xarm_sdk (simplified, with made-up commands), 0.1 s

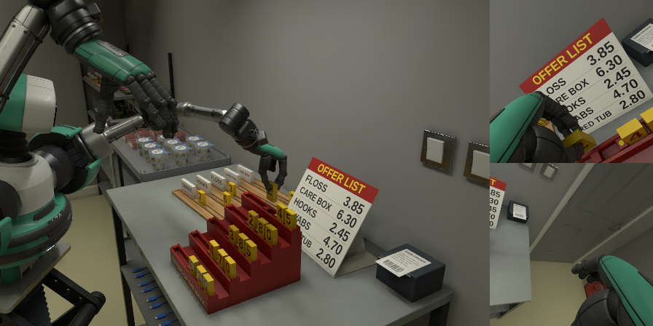R 455 -236 499, 0 0 -100, 100 0 0, 96, tips 15 -12 123, 21 106 124, 4 106 125, -13 107 122, -28 104 102. L 650 193 227, 0 1 -100, -81 -59 -1, 9, tips 15 -34 124, 23 -58 126, 6 -58 126, -11 -43 56, -22 -42 51. Base. Camera 698 -833 660, -11 93 -34, 99 11 -1
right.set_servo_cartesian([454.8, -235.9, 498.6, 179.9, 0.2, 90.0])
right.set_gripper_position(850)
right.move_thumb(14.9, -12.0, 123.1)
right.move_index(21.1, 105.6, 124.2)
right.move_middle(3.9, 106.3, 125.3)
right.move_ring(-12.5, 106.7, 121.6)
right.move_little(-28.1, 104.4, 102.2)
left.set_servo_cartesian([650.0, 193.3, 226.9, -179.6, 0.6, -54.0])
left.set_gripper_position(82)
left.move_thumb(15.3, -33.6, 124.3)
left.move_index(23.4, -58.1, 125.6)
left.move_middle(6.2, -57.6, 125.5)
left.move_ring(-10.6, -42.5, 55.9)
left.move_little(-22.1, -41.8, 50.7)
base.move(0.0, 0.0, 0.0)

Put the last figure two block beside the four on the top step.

right.set_servo_cartesian([454.8, -235.3, 498.7, 180.0, 0.2, 90.0])
left.set_servo_cartesian([651.1, 170.3, 223.5, -179.3, 0.1, -54.4])
left.set_gripper_position(0)
left.move_thumb(17.0, -48.0, 119.6)
left.move_index(22.2, -50.8, 123.2)
left.move_middle(5.9, -51.0, 122.5)
left.move_ring(-10.8, -42.8, 55.7)
left.move_little(-21.5, -41.3, 51.0)
